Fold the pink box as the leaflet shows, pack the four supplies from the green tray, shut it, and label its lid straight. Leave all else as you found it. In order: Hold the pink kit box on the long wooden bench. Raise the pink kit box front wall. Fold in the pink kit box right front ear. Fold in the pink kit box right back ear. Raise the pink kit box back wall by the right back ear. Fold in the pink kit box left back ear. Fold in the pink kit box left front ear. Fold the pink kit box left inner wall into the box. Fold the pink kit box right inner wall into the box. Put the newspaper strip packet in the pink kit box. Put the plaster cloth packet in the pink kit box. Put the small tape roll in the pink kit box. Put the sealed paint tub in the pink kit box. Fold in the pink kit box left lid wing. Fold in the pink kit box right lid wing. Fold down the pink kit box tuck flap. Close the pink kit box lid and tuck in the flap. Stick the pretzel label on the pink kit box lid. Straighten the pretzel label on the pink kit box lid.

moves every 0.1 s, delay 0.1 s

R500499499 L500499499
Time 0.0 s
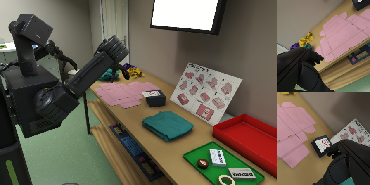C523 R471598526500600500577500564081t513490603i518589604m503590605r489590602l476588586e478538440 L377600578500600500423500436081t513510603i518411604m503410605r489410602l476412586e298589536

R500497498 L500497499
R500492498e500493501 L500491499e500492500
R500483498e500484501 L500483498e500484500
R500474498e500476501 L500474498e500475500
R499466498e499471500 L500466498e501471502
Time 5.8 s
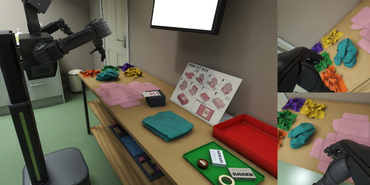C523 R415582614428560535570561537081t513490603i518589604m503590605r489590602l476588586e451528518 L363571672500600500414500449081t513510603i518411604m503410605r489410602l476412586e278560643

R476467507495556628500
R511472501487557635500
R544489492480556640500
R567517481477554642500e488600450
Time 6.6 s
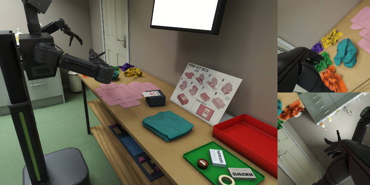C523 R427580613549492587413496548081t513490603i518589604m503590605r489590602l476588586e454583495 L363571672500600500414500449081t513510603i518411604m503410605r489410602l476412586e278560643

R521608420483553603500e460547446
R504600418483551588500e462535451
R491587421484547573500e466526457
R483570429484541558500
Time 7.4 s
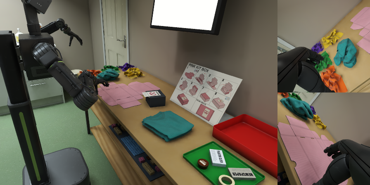C523 R432635570515596523549472582081t513490603i518589604m503590605r489590602l476588586e435604468 L363571672500600500414500449081t513510603i518411604m503410605r489410602l476412586e278560643

hold
R499501497
hold
hold
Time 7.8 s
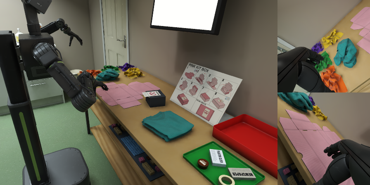C523 R430637567509598519557479580081t513490603i518589604m503590605r489590602l476588586e433605466 L363571672500600500414500449081t513510603i518411604m503410605r489410602l476412586e278560643

hold
hold
R500499498
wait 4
Ri499500500m500494500r500499500
Ri498500500m500472495r500483501l501493503
Ri496500500m501453477r501456489l503469505
Ri496500500m502457464r502447464l506449489
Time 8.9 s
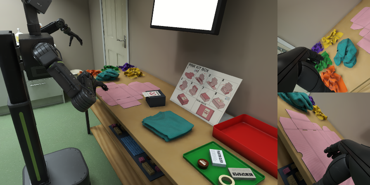C523 R430637567509598519557479580081t513490603i517589604m503580605r489586603l477586587e433604466 L363571672500600500414500449081t513510603i518411604m503410605r489410602l476412586e278560643

Rm502476467r502464455l505454464
Rm501493481r501488466l505477461
Rm500498493
Rm500499495r500500496l500501494
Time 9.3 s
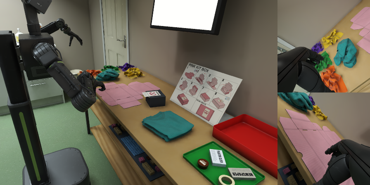C523 R430637567509598519557479580061t513489603i513588604m505537567r491534560l483531559e433604466 L363571672500600500414500449081t513510603i518411604m503410605r489410602l476412586e278560643

Rl500500498
Rr500500499 L499500499
L498502501499500500500
Rl500500499 L496506504498500499500
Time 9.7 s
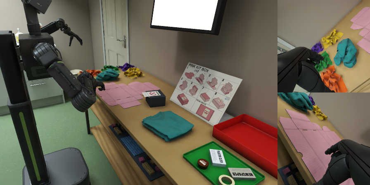C523 R430637567509598519557479580060t513489603i513588604m505536563r491534556l482532551e433604466 L363571672500600500414500449081t513510603i518411604m503410605r489410602l476412586e278560643

L493512508497500499500e497511496
L491518511495500498500e498517495
L490524513494500497500e498522494
L491531514492501496500e499528493
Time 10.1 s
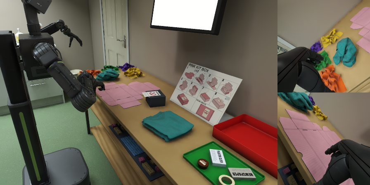C523 R430637567509598519557479580060t513489603i513588604m505536562r491534556l482532551e433604466 L361575674501600497414499449081t513510603i518411604m503410605r489410602l476412586e277563642

L492540514491502495500e501534492
L496548512489503494500e505539492
L503556509488505493500e509544492
L512563503487507492500e515548492
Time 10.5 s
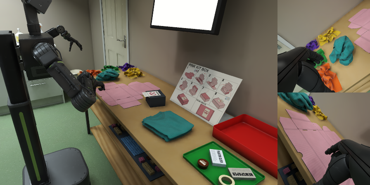C523 R430637567509598519557479580060t513489603i513588604m505536562r491534556l482532550e433604466 L359586678506599487413499450081t513510603i518411604m503410605r489410602l476412586e277572639

L524569496487511490500e523552493
L538572487487514489500e532554495
L553573476487518488500e542555496
L568570465488521487500e552553498
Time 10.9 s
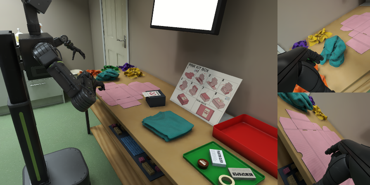C523 R430637567509598519557479580060t513489603i513588604m505536562r491534556l482532550e433604466 L364606678513595472409500459081t513510603i518411604m503410605r489410602l476412586e283587637

L581565453490525487500e561549500
L593556442494528487500e569542501
L599546432497531487500e575534503
L602534425501533487500e580525503
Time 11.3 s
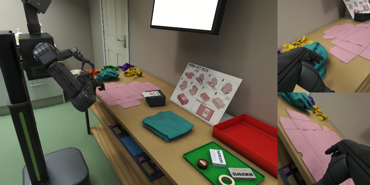C523 R430637567509598519557479580060t513489603i513588604m505536562r491534556l482532550e433604466 L387627667516589457402509482081t513510603i518411604m503410605r489410602l476412586e300603638

L600524419504535487500e583515504
L595515417508535487500e583506503
L586508418511535488500e581496503
L576503423514534489500e577489502
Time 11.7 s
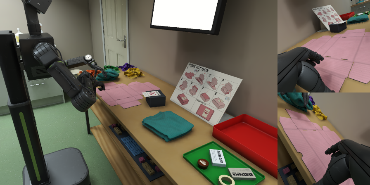C523 R431637567509598519557479580060t513489603i513588604m505536562r491534556l482532550e433604466 L418637644511588454404522518081t513510603i518411604m503410605r489410602l476412586e325609639

L565500430517532490500e572482501
L554498439518530491500e566478500
R499499499 L544497450519527492500e558475499
L535497460518524493500e550474499
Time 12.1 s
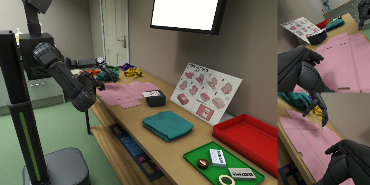C523 R431637566509598519557479580060t513489603i513588604m505536562r491534556l482532550e433604466 L441638622506594465420525554081t513510603i518411604m503410605r489410602l476412586e348605640

L528497469517520494500e542475498
L522498478515517495500e534478498
L516498484513513496500e527481498
L511498490509509497500e519486498
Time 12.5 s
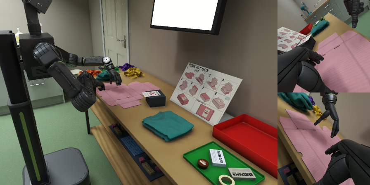C523 R431637566509598519557479580060t513489603i513588604m505536562r491534556l482532550e433604466 L451638611505598482437517575081t513510603i518411604m503410605r489410602l476412586e362597640

L506498494506505498500
hold
hold
hold
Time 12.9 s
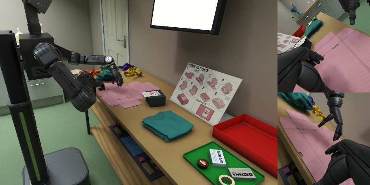C523 R431637566509598519557479580060t513489603i513588604m505536562r491534556l482532550e433604466 L454638609507599490443512581081t513510603i518411604m503410605r489410602l476412586e366594640

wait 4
L498498500
hold
hold
L499499499
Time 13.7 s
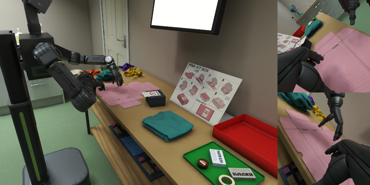C523 R431637566509598519557479580060t513489603i513588604m505536562r491534556l482532550e433604466 L454637609507599490443512581081t513510603i518411604m503410605r489410602l476412586e366594640

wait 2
Lt503499501i500498499
Lt526483502i501492496m500494499r500498499
Lt547457492i503479488m500485496r499490496l498497498
Lt546434476i504472481m500472489r498484493l495494496
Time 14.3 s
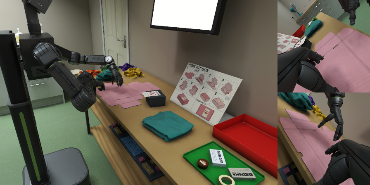C523 R431637566509598519557479580060t513489603i513588604m505536562r491534556l482532550e433604466 L454637609507599490443512581081t528502605i518408603m503407605r489409602l476412586e366594640

Lt517425462i504476481m500472487r496474483l492488490
Lt491442467m500480488r497482488l492487488
Lt483467480m500489490l495492492
Lt487486492m500494493r499494494
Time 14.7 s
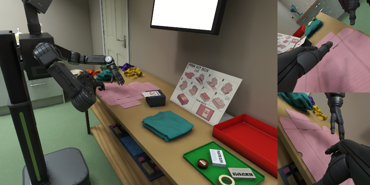C523 R431637566509598519557479580060t513489603i513588604m505536562r491534556l482532550e433604466 L454637609507599490443512581030t558422568i522383586m503376591r486383587l468400576e366594640

Lt492494497l499498498
Rt500505501i500495501 L499508501l499498498
Rt500509500i500490496 L500525502t497498499
Rt500511496i500488491 L500540502500501500500l500498498
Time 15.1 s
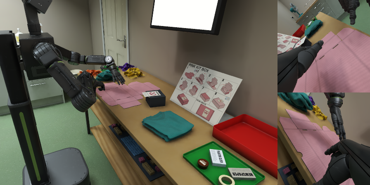C523 R430637566509598519557479580055t513492604i513584605m505536562r491534556l482532550e433604466 L454638609507599490443512581024t548413563i522383585m503372585r485379582l466397573e366594640

Rt500513489i500491488 L501549502
Rt500513491i500494494 L500549503l500499498
Rt501516497i501487499m500500498r500500498l500501498 L499543502t501500500i500497497
Rt500501496i500498496m500501500r501500500l500501500 L498535502
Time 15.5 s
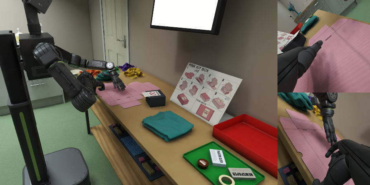C523 R431637566509598519557479580032t513509595i513571596m505536562r491534555l482532550e433604466 L455653610506599490444512582023t547413562i522382585m503371585r485379582l467397572e368598635

Rt500502499i500498499r501500500 L498528502l500499499
R497503502502500499500t500512496i501489496m500500499r500500499l501500499 L495521499t498499500i500498497
R492510506505501498500t499497498i499503498m500500501r499500500l501500500 L488513495i500498497m501499500
R487518511508502497500t500501500i500497497m500500499l500500499 L480509490t499500500i500500499m500502503l499499498
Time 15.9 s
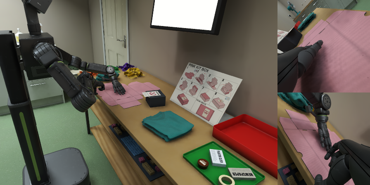C523 R430638567510598520557478580018t513518593i514561593m505537562r492534554l482533549e433604466 L454661611508599489444513582026t547413562i522379581m503369582r485377580l467396571e369601631

R484522514510503496500t500491498i499509499m500500501r500500501l500500501 L474507486i502501501m502504505e476507512
R483524515511504495500 L471505484r502502503
R482524515511504495500 L470505484m503504506l500499499
R484521513510503495500 L474508487i504502502m503507508r502503504l500499499
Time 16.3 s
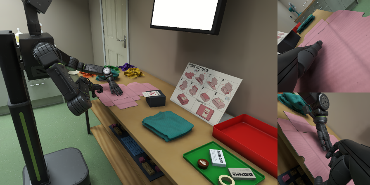C523 R426644571514595529558468575030t513510591i513568592m505537562r492534555l482533550e427610467 L448661607509599488443515581028t546413562i520377579m502367580r484376579l466397572e362604634

R489514509 L484513493i504502502m504506507r502504505
R494507504 L492515498i505503502m504508510r502505506l500499499
Li505503503m504507508
L497513500i506504503m504508510r503507508
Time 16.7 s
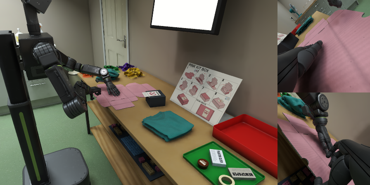C523 R423649574518592535558461571031t513509591i513569591m505537562r492534555l482533550e420615468 L444662605510599487443517581029t546413562i520376577m502366579r484375577l466396571e357605635

R500500500 Li506504503m504508511
Li506504503m504510513
Li506504503m504512514
Li506504503m504515517r501510511
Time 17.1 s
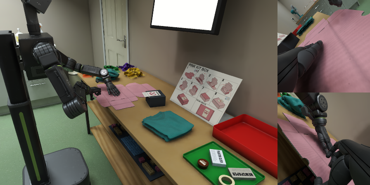C523 R423649574518592535558461571031t513509591i513569591m505537562r492534555l482533550e420616468 L444663605511598485443518580030t546413562i522375576m504365578r486374577l466396570e357606635

Li506504503m503516518r501511512
Li506503502m503516517r501511513
Li506503502m503517517r501512513
R500499501 Li505503501m503518518r501511512
Li504502500m503516517r501513513
L495511500m503517517
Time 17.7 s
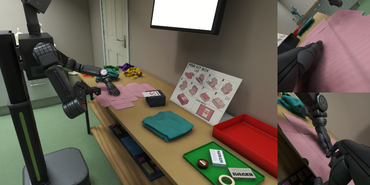C523 R423649574518592535558461571031t513509591i513569591m505537562r492534555l482533550e420616468 L444663605511598485443519580029t546413562i526376576m503367579r485375578l466396570e357606635

Li502504503m504518518r501513513
R500500500 Li501504504m504519519
Li501504505m504520519r501514514
R500501501 Li500504505m504521520
R501512507503503498500 Li500504506m504522520
R502523514505506496500e484514513 Li499504506m505522520r502515514
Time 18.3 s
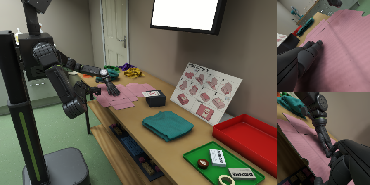C523 R423649574518592535558461571031t513509591i513569591m505537562r492534555l482533550e420616468 L444663605512598485444519580028t546413562i527378577m503367580r485376579l466396570e357606635

R509526518505507496500e486515517 Li499504506m505523521r502515515
R516518519 Li498504506m505523521
R521501516500503499500 Li498505506m505524521r502515514
R522483512497501502500 Li497505506m505524521r503516515
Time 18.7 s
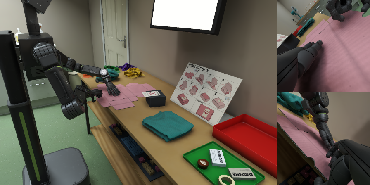C523 R425655579523589538561456566031t513509591i513569591m505537562r492534555l482533550e416619473 L444662604512598485444519581027t546413562i526378578m503368581r484377580l466396570e357606635

R524470508494501505500 Li496506507m505525522r503517515
R526462507492500508500 Li496506507m506526522
R534463508490500509500t498501500e539478516 Li495506507m506527522
R542469510489499510500t496503499 Li496505505m507528522r504516514
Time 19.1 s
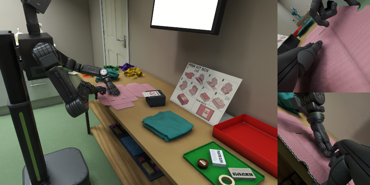C523 R431649582521592534564461567035t516506592i513569591m505537562r492534555l482533550e422618477 L444662604512598485444519581026t546413562i525379580m502369583r484378581l466396570e357606635

R548481512489499510500t494504499 Li496505506r504516514
R550492513490499510500t494505498 Li495505506
R546502514492500508500t493505498 Lm507528522r504516514
R541509514494500506500t493505498
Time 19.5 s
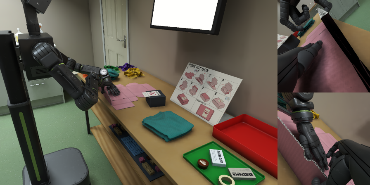C523 R443642585511597524567475570034t516507592i513569591m505537562r492534555l482533550e433611483 L444662604512598485444519581026t546413562i524379580m502369583r484378582l466396570e357606635

R529511511t494504498 Li495505506m508529522
R516508506 Lr505515514
R498500497501500499500
R480494489503500497500t494506498e495503485 Lt502501500i495506506
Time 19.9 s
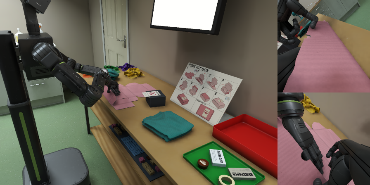C523 R452643588505598519568483571034t514506591i513569591m505537562r492534555l482533550e437608487 L444662604513598484444520580026t545412562i523379581m503369584r485378582l466396570e357606634

R464496481t494506498 Li495506506m508530522r504516514
R454501475 Lr504517514
R462510468500499501500t499501500 Lr504517514
R477515462498499503500t501500500 Li497505505r504516513
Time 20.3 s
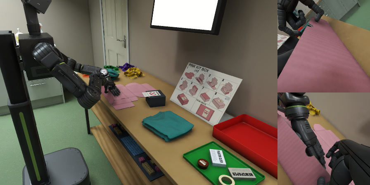C523 R444642584507597521568480571028t509512590i513569591m505537562r492534555l482533550e434610483 L445662604513598484444520580026t546413562i522379581m504370584r485379583l466396570e357606635

R496515455497499506500t502498501 Lr504515512
R510513449496499509500t503497501 Lr504514512
R519510445495500509500t503497501
R523508445495500509500e507462452
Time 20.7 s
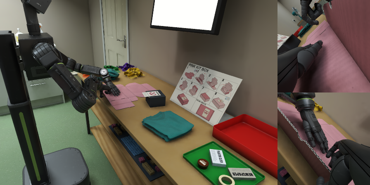C523 R440647571503598519568484572030t510511591i513569591m505537562r492534555l482533550e432608470 L445662604513598484444520580026t547413562i521380581m504370584r485379583l466396570e357606635

R518505459e506468464 Li498505505
R511503475e504479479
Re501491491 Lr504513512
Li498505505
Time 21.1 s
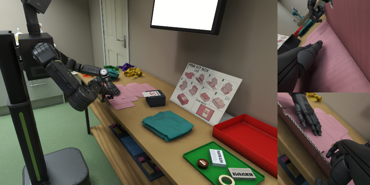C523 R446649556495599515569492572031t512509591i513569591m505537562r492534555l482533550e434598458 L445662604513598485444520580026t547413562i522380581m504370584r485379583l466396570e357606635

hold
Lr503513511
Li499505505
Li499505506
R499500502
Lr503512511
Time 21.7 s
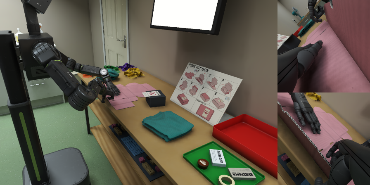C523 R446649555495599515569493572031t512509591i513569591m505537562r492534555l482533550e434597457 L445662604513598485444520580026t547413562i522380581m504370584r485379583l466396570e357606635

Li499505505
hold
hold
R511494504500497500500
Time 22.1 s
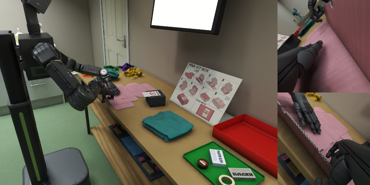C523 R446649556495599515569493572031t512509591i513569591m505537562r492534555l482533550e434597457 L445662604513598484444520580026t547413562i522379581m504370584r485379582l466396570e357606635

R523489508500493500500
R530485516500488500500 Lr503512510
R530484523500484500500
R523485531500481500500 Lr503511510
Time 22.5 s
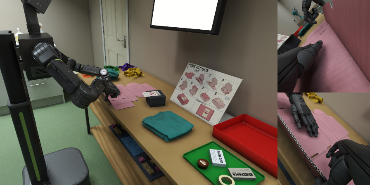C523 R452646558494599514563493578032t513509591i513569591m505537562r492534555l482533550e437595459 L445662604513598485444520580026t547413562i522379581m504370584r485379582l466396570e357606635

R516486537500480500500 Lr503512511
R504489541500483500500
R493492541
R481496538501498500500 Lr502511511
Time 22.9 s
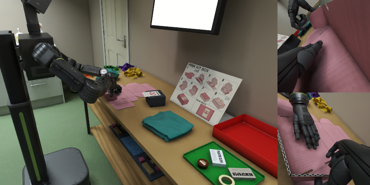C523 R456642569491599512546493588032t512509591i513569591m505537562r492534555l482533550e443593467 L445662604513598484444520580026t547413562i522379581m504370584r486379582l466396570e357606635

R473500532501505500500
R471503523501509500500 Lr502511510
R472506515500509500500t501500499 Lr502510510
R476507508500507500500
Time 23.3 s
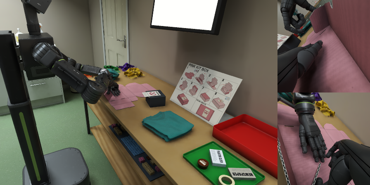C523 R449642578491599513550493587032t512509591i513569591m505537562r492534555l482533550e443598476 L445662604513598484444520580026t547413562i522379581m504370584r485379582l466396570e357606635

R482504503t502500500e496507503
R497487494500497500500 Lr502512510
R514469486500491499500 Lr502512511
R527461479501486498500t501499500 Lr502512510
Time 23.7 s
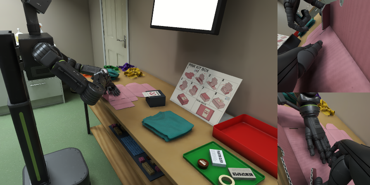C523 R445642579492599513552493585031t513509591i513569591m505537562r492534555l482533550e441601478 L445662604513598484444520580026t547413562i522379581m504370584r485379582l466396570e357606635

R535465476502484497500 Lr502510509
R547480481503482494500t499500500 Li499505506
R559496487505482491500
R569507492507481489500
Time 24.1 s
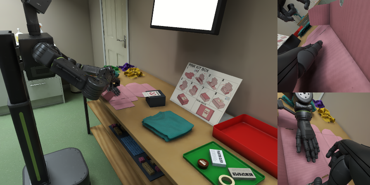C523 R456632572493599514536489593032t513509591i513569591m505537562r492534555l482533550e446590470 L445662604513598485444520580026t547413562i522379581m504370584r485379582l466396570e357606635

R574513494508481488500 Li499506506
R576515495508482488500 Li499507507
R574518496508483488500 Li499506506
R564530501506487490500 Li499505505
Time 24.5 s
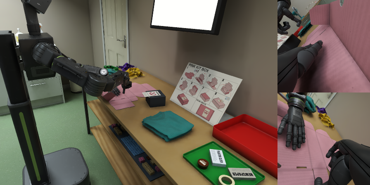C523 R478636571501598521515479597032t513509591i513569591m505537562r492534555l482533550e449585471 L445662604513598484444520580026t547413562i522379581m504370584r485379582l466396570e357606635

R551540505504491492500
R531536506
R515524504
R504511502500499499500
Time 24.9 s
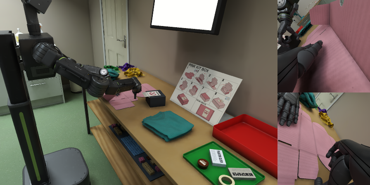C523 R494646572506596526503474597032t513509591i513569591m505537562r492534555l482533550e449591482 L445662604513598484444520580026t547413562i522379581m504370584r485379582l466396570e357606635

Lr502509509
hold
hold
R498509502 Li499506506
R496517504500501500500
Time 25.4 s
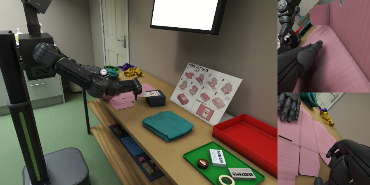C523 R495648572506596526503474597032t513509591i513569591m505537562r492534555l482533550e448593484 L445662604512598484444520580026t547413562i522379581m504370584r485378582l466396570e357606635

R496519506
R495516507
R495510509
R495505510 Lm506529521r501509509
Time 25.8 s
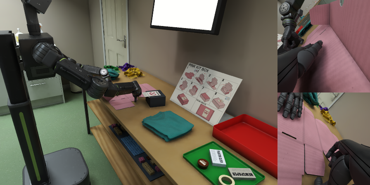C523 R494653573506596526503474596032t513509591i513569591m505537562r492534555l482533550e447595486 L445662604512598484444520580026t547413562i522380581m504370584r485379582l466396570e357606635

R496502509
Li500506506
Rt501500500
Rt502501500
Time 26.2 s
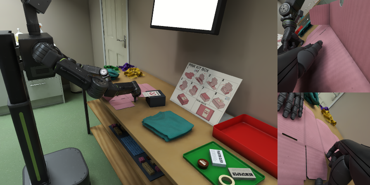C523 R493653575507596525504474597032t511508591i513569591m505537562r492534555l482533550e447596487 L444662604512598485444520580026t547413562i522380581m503370584r485379582l466396570e357606635

R498503503 Lm507529521
hold
R498502503t503502500 Lr502509508
R498500503
R498497503 Lr502508508
R498494503
R497490504t503503499
